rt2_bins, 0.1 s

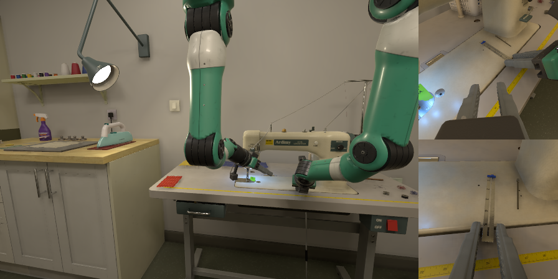R 393 -85 14, 80 -6 -59, -7 -100 0, 22. L 332 61 99, 63 -57 -53, -67 -74 0, 24. Base. Camera -492 37 365, 94 32 -15, 32 -95 -2

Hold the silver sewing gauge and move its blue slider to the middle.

0 128 128 128 128 128 128 255 128 128 128 128 128 128 179 128 128 128
